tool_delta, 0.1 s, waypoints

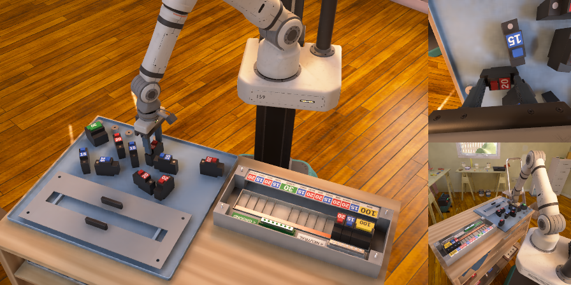R -213 1132 1214, 0 100 0, -46 0 -89, 52. Base. Camera 2003, -1 68 73, 100 2 0

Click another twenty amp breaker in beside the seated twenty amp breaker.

R500500506500500499460 B499500500
